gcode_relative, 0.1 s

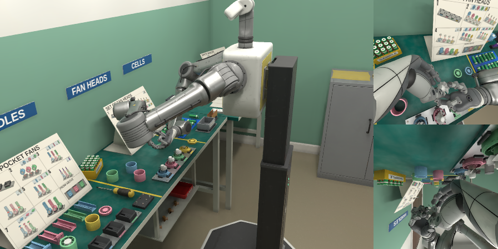R 503 108 152, 53 68 51, -29 71 -64, 35, tips 14 25 134, 27 76 136, 7 76 136, -11 46 60. L 523 136 177, -48 -60 -64, -84 11 53, 18, tips 16 -34 134, 26 -67 135, 7 -68 135, -11 -44 71. Base. Camera -268 1404 863, 37 -84 -40, -92 -39 -4

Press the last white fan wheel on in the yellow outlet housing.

T1 G91 G1 X0.0 Y0.0 Z0.0 A0.0 B0.0 C0.0 S19.6
T2 G91 G1 X-1.9 Y-2.6 Z-2.4
